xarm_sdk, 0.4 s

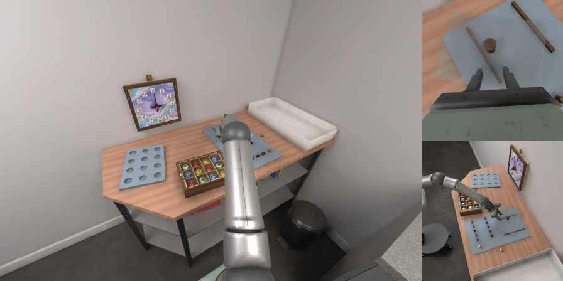R 750 -382 37, 54 -27 -80, -44 -90 0, 46. Camera 8 110 704, 69 -37 -62, -47 -88 0
arm.set_servo_cartesian([749.5, -381.8, 36.9, 179.9, -36.9, -26.1])
arm.set_gripper_position(359)

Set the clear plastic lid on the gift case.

arm.set_servo_cartesian([742.5, -382.1, 38.0, 179.8, -36.3, -26.1])
arm.set_gripper_position(358)
